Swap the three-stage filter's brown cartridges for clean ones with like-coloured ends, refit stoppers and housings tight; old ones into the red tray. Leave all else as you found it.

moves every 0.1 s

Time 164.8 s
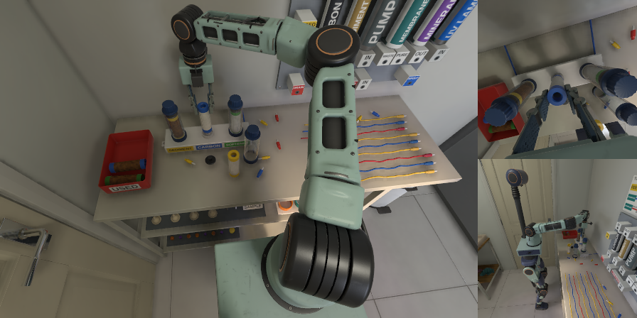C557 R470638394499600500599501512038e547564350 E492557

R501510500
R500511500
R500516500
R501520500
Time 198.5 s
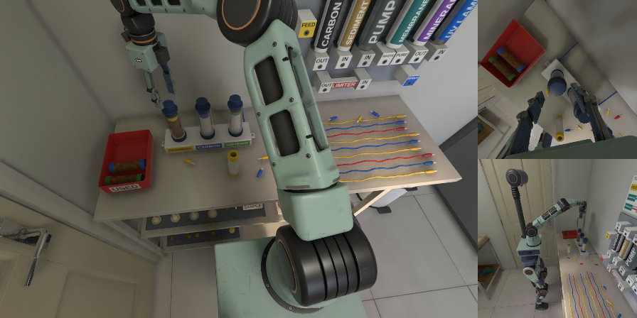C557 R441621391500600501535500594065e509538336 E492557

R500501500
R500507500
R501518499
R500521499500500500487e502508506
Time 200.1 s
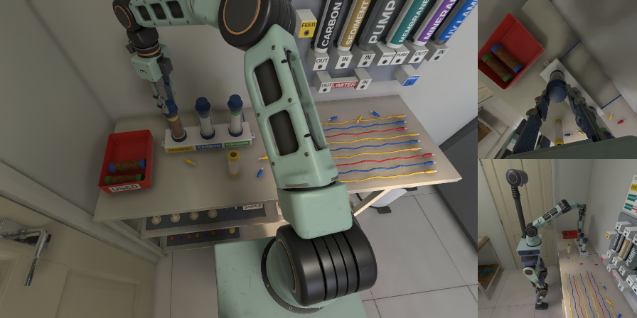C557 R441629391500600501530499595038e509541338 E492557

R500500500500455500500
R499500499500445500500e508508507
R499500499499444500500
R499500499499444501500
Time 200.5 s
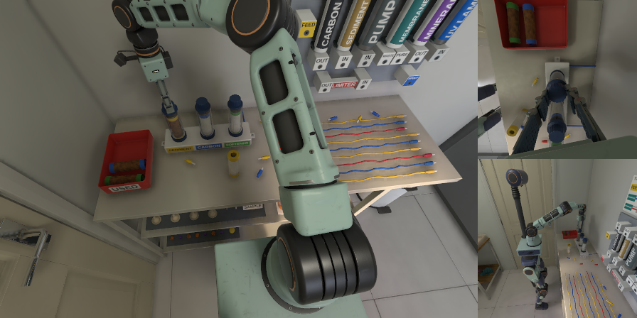C557 R441629391500600501452499588038e512543340 E492557

R500500499499445501500e508509507
R500500499499444500500
R500500499499444500500e506511507
R500500499499445500500
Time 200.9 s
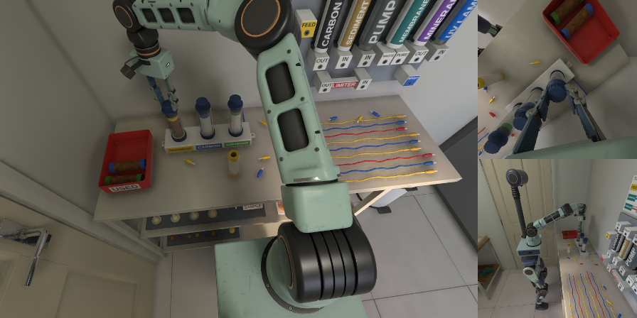C557 R441629391500600501403499524038e515547343 E492557

R500500499499444500500
R500500498499444500500e504511506
R500500498499444500500
R500500499499444500500
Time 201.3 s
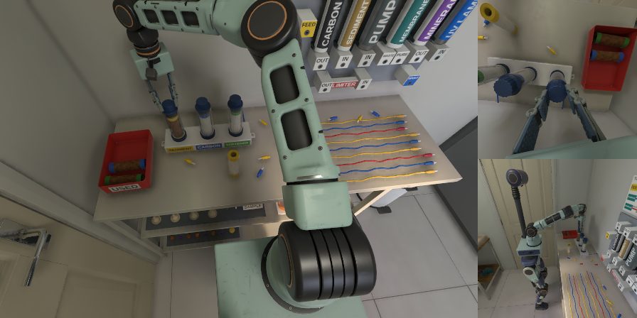C557 R441628391499600501418500443038e517551345 E492557

R500500499499444499500e502511505
R500500499499445499500
R500500499499445500500
R501500499500444500500e503509504
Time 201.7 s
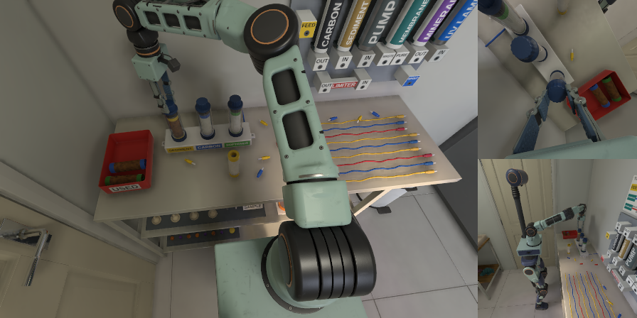C557 R441629391500600501486501401038e518554347 E492557

R501500499500444500500
R501500499500445500500e503510504
R500500499500445500500
R500500499500444500500
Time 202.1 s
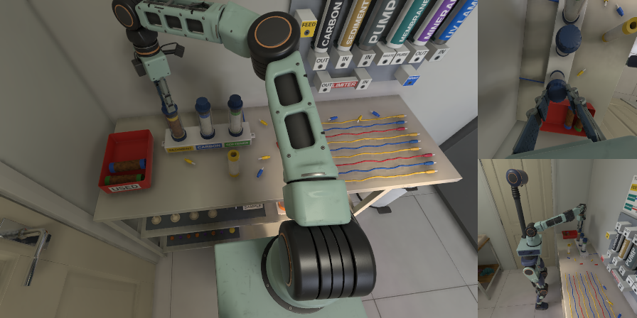C557 R441628391500600501564501423038e519558348 E492557

R500500499499444500500e502507502
R500500500499444500500
R500500500499444500500e503509502
R500500500500444500500
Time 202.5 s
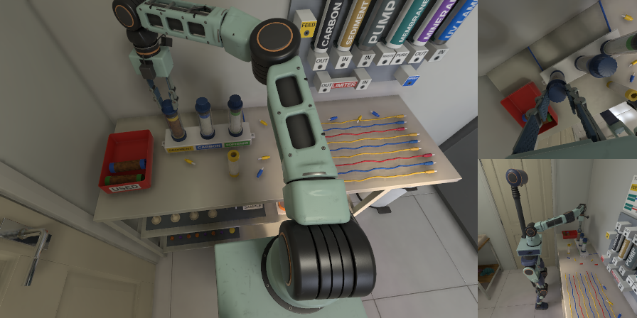C557 R441628391500600501600500497038e519561349 E492557

R500500500500445500500e502507502
R500500500499445500500
R500500500499448500500e499508502
R499500499500468500500
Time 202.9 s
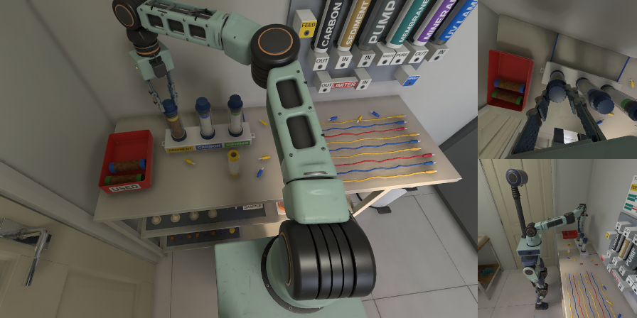C557 R441628391500600501574500567038e519564350 E492557

R499500499500488500500
hold
hold
R499500499500498500512
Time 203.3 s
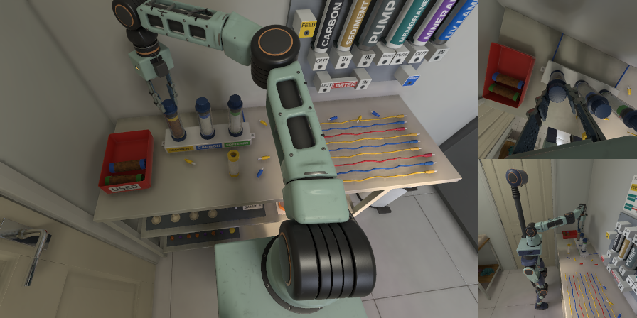C557 R441628391500600501571500571038e519564350 E492557

R499500499500501500500
R500500500500521500500
R501500501500543500500e501496499
R501500501500554500500
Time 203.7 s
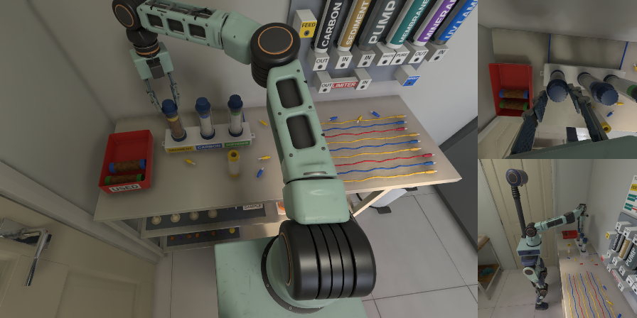C557 R441628391500600500589500546050e520563350 E492557

R500501500500556500500e500494498
R500500500500556500500
R500500500500555500500e498495499
R500499500500555500500
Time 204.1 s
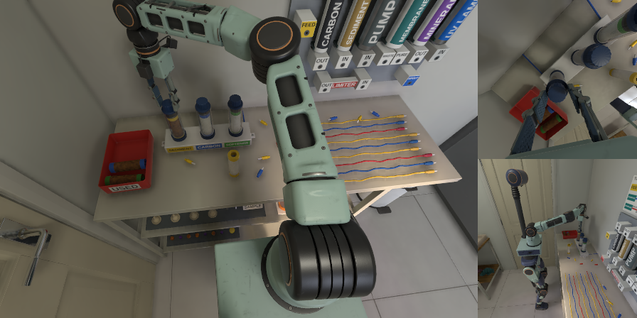C557 R441628391500600500594500465050e519560349 E492557

R500500500500556500500e499494498
R500500500500556500500
R500500500500555499500
R500499500500555500500e497493498
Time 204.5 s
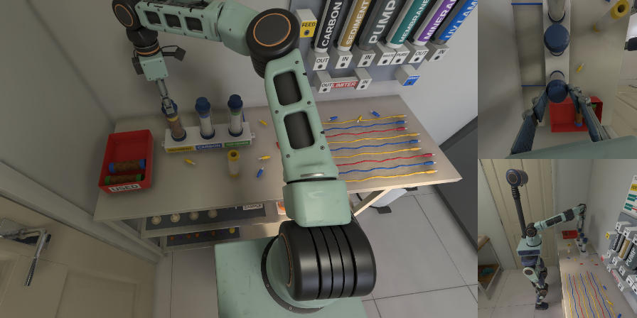C557 R441628391500600501527501404050e518556348 E492557

R500500500500556500500
R500500500500556500500e498494498
R499499500500556500500
R500500500500555500500
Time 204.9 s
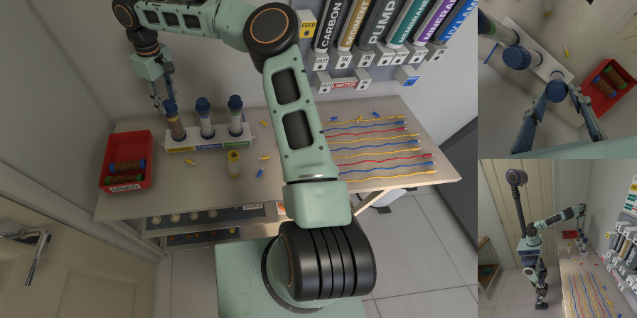C557 R441628391500600501446500416050e518554347 E492557

R501500500500555500500e498492496
R500500500500556500500
R500501500500555500500
R500499500500555500500e497492496
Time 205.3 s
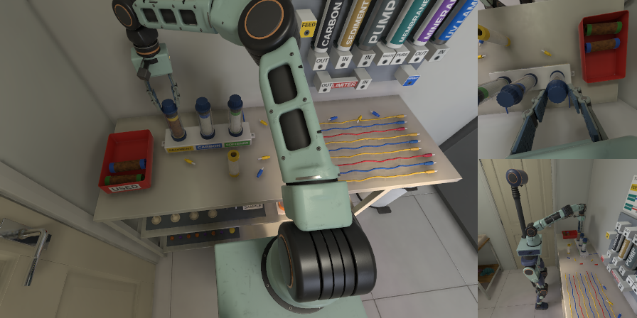C557 R441628391500600501404500473050e516549344 E492557

R500500500500555500500
R500500500500556500500
R500500500500556500500e496492495
R500499500500555500500
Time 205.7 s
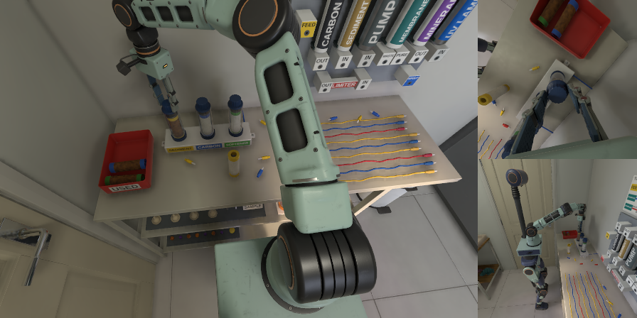C557 R441628391500600500422500562050e514546343 E492557

R500500500500556500500
R500500500500555500500e495492495
R500500500500551500460
R501500501500534500460
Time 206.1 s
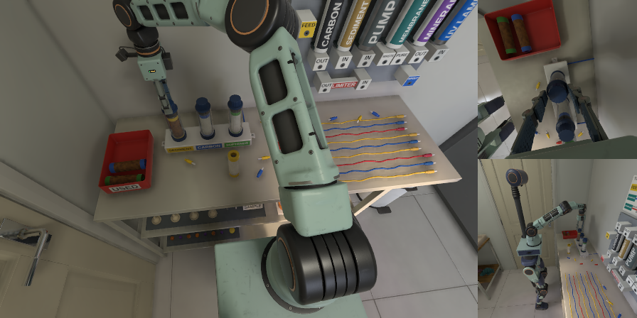C557 R441628391500600500481500598050e511543340 E492557

R500500500500511500460
R500500499500481500460e503504503
R500500499500457500490
R500500499500446500490e507509507
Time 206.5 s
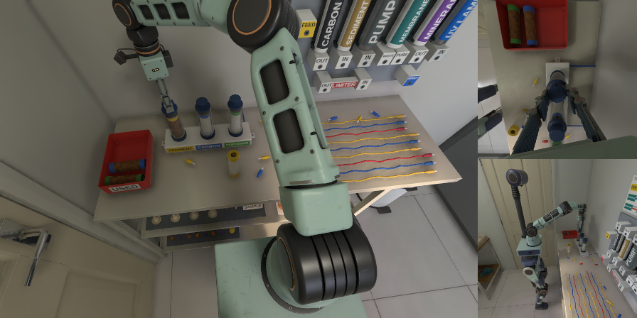C557 R441628391500600500462500593039e512543340 E492557

R500500499500444500490
R500500499500444500500
R500500499500444500500e506510506
R500500499499445500500
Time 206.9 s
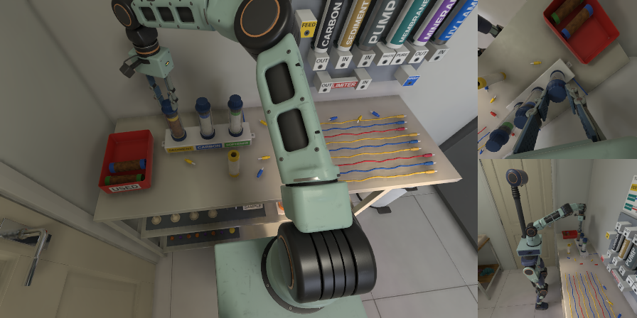C557 R441628391500600501403500524038e515547343 E492557

R500500499499444500500
R500500499499444500500e506511506
R500500499499444500500
R500500499499445500500
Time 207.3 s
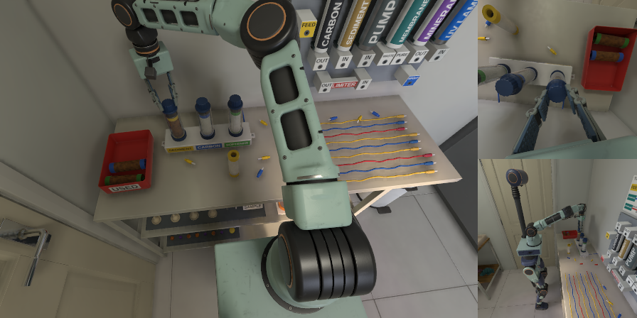C557 R441628391500600501412500453038e516551345 E492557

R500500499499444500500e503509504
R500500499499445500500
R500500499499445500500e504510504
R500500499499445500500
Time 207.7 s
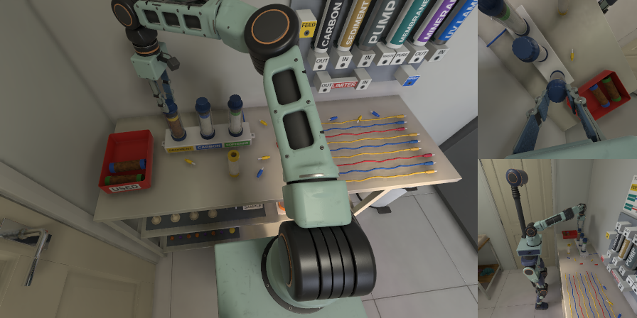C557 R441628391500600501486501401038e518555347 E492557

R500500499499444500500
R500500499499444500500e504510503
R500500499499444500500
R500500499499445500500
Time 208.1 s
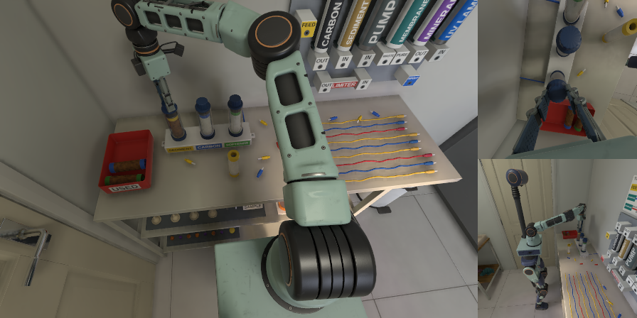C557 R441627391500600501556501417038e519558348 E492557

R500500499499445500500e501509503
R500500499499444500500
R500500499499444500500
R500500499499444500500e499509503
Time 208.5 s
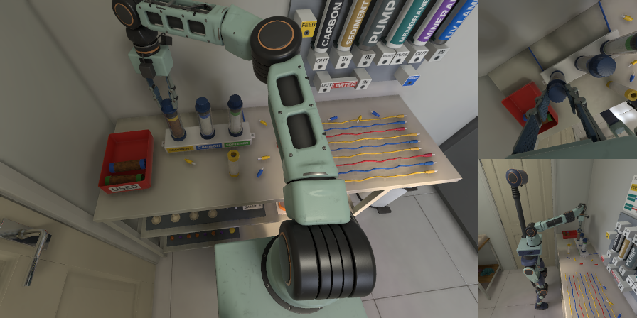C557 R441627391499600501600501496038e520560349 E492557

R500500499499445500500
R500500499499444500500
R500500499500448500500e499508503
R499501499500467500500
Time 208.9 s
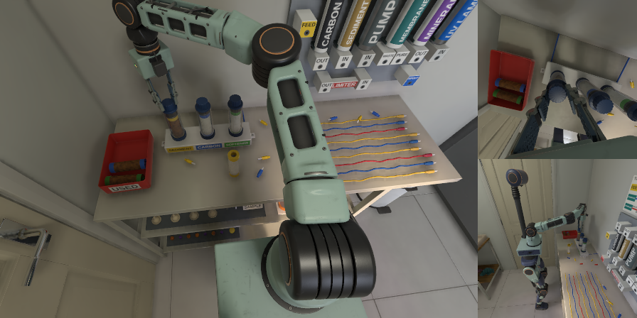C557 R441627391499600501574500567038e520564350 E492557

hold
hold
hold
R500501499500498500511
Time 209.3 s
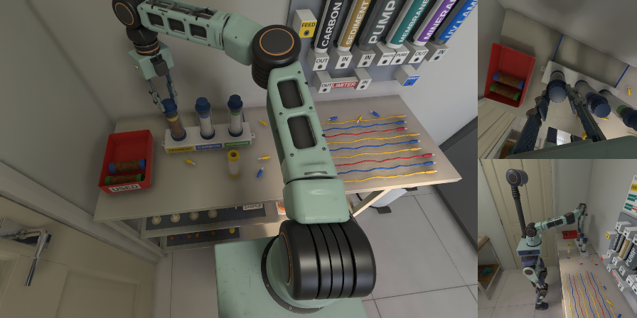C557 R441627391499600501571500571038e520564350 E492557

R500501499500500500500
R499500499500521499500
R500499501500544499500
R500500501500554500500e500494498
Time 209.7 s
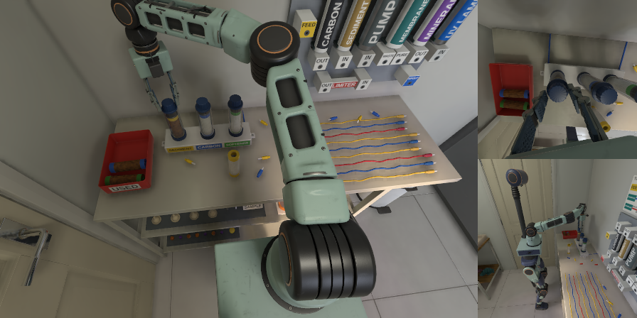C557 R441627391500600501593500536050e519562350 E492557

R501500501500556500500
R500500500500556500500e500496499
R499500500500555500500
R500500500500555500500
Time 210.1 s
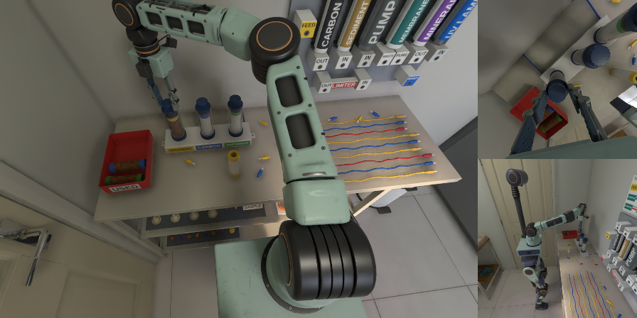C557 R441628391500600500593500464050e519560349 E492557

R500499500500555500500e499494498
R500499499500556500500
R500501500500555499500
R500500500500555500500e497493498
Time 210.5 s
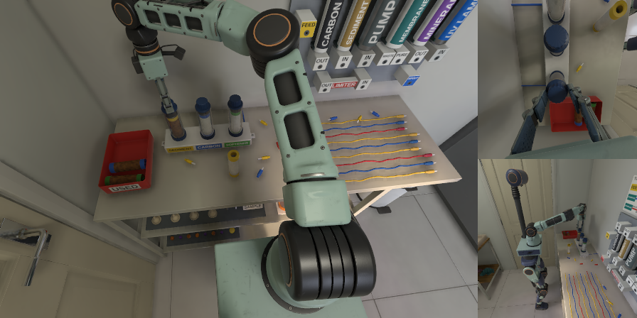C557 R441627391500600501527501404050e518557348 E492557

R500500500500555500500
R501500500500556500500e500493497
R499499500500556500500
R500500500500556500500e497493497
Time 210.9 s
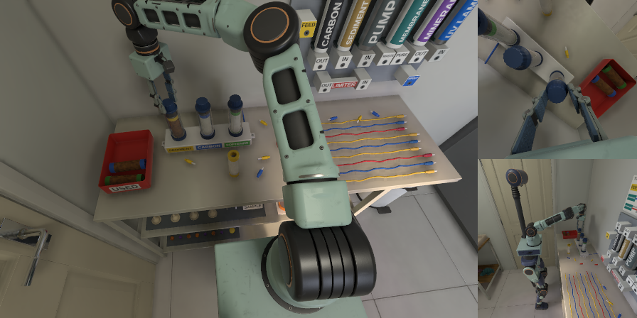C557 R441627391500600500446500416050e518553347 E492557

R500500500500555500500
R500500500500556500500
R500500500500556500500e496493497
R500499500500555500500
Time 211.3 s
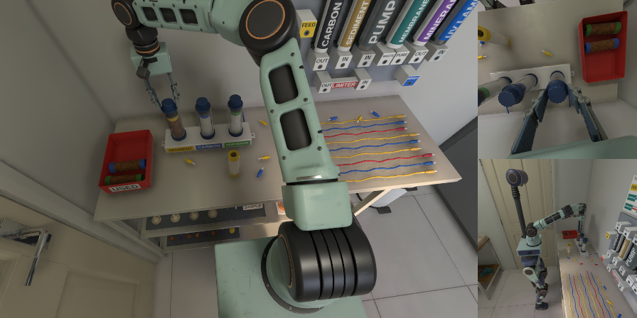C557 R441627391500600500401500483050e516550345 E492557

R500500500500555500500
R500500500500555500500e496492495
R500500500500555500500
R501500501500555500500e495492495
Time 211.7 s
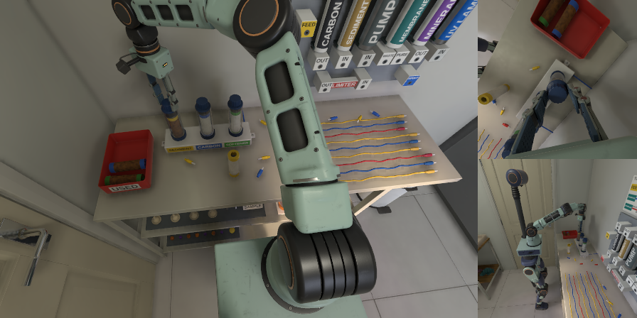C557 R441627391500600500422500562050e514546342 E492557

R500499500500556500500
R500500500500555500500e495492495
R500500500500552500460
R500500500500534500460
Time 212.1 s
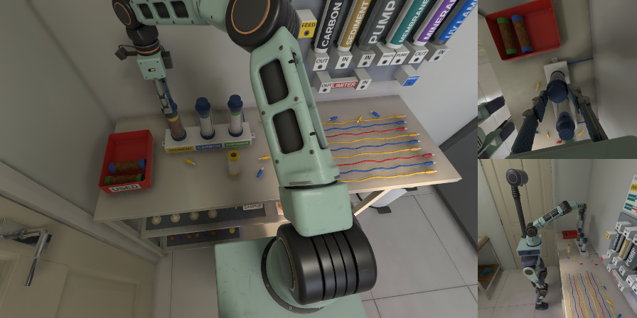C557 R441627391499600500488500599046e512543340 E492557

R500499500500511500460
R500500500500481500460e503505503
R500500499500456500490
R500500499500446500490
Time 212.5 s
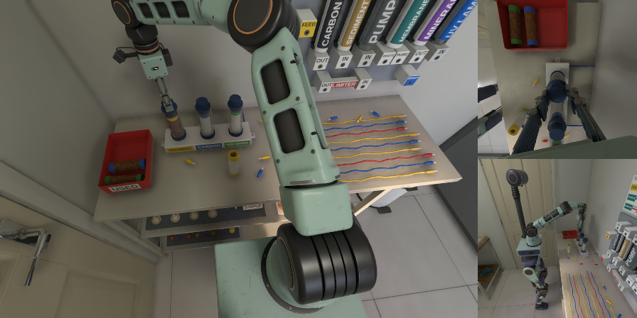C557 R441627391500600500462499592038e512543340 E492557

R500500499500445500490e507509507
R500500499500444500500
R500500499500444500500
R500500499499445500500e506511506
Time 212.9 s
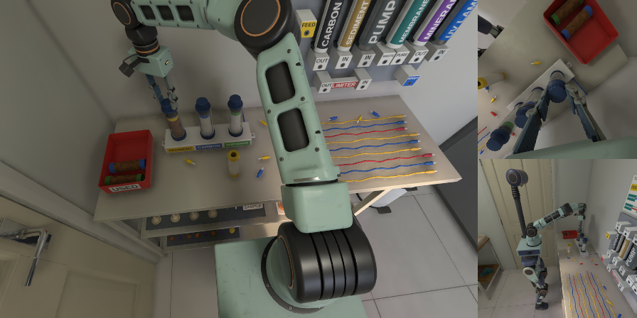C557 R441627391500600501403500524038e515547343 E492557

R500500500499444500500
R500500500499444500500
R500500499500444500500e504510506
R500500499500445500500
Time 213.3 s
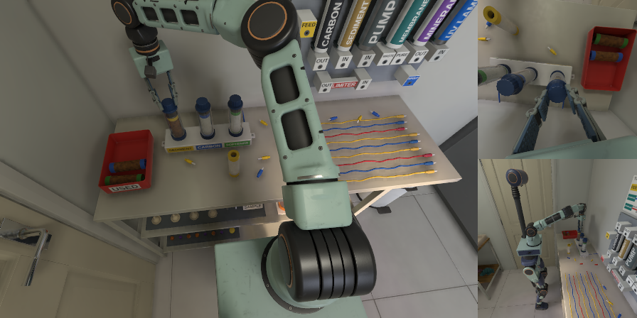C557 R441627391500600501412500453038e517551345 E492557

R500500499499444500500
R500500499499445500500e503509504
R500500499499444500500
R500500499499445500500e502510504
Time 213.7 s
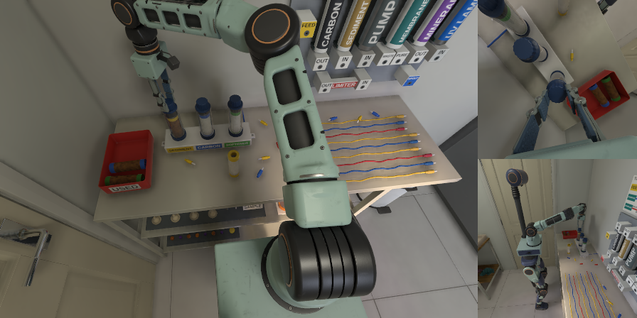C557 R441627391500600501486501401038e518554347 E492557

R500500499499444500500
R500500499499444500500
R500500499499444500500e502509503
R500500499499444500500
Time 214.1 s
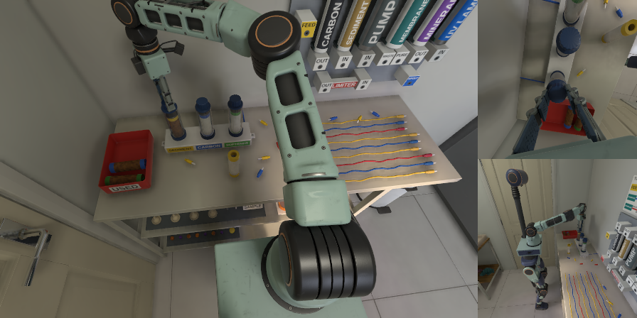C557 R441627391500600501564501424038e519558348 E492557

R500500499499444500500e501509503
R500500499499444500500
R500500499499445500500e499509503
R500500499499445500500
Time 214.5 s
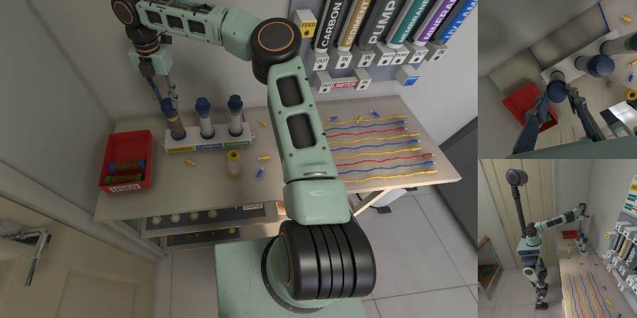C557 R441626391500600501600500497038e520561349 E492557

R500501499499445500500
R500501500500445500500e500507502
R500500500500448500500
R500497500500467500500
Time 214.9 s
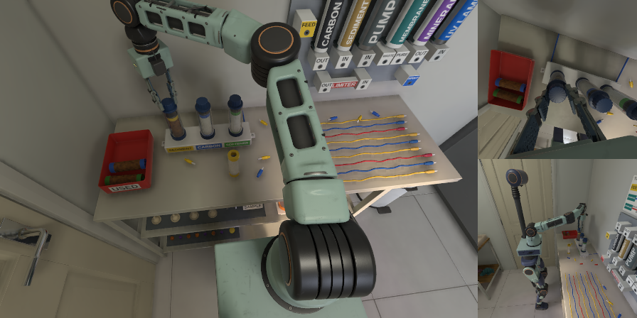C557 R441626391500600501574500567038e520563350 E492557

R500495500
R500495500500498500500
hold
hold
R500499500
